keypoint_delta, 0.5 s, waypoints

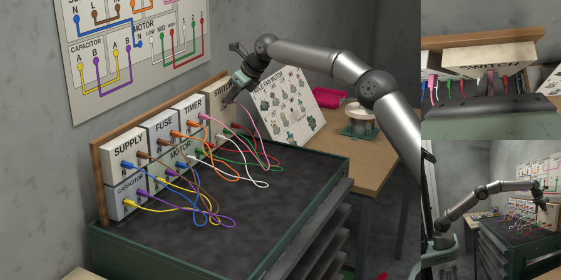R 42 590 1533, -49 81 30, 53 0 85, 12. Camera 1732, -1 43 90, 100 3 0

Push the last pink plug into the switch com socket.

R495501503503498514490497493
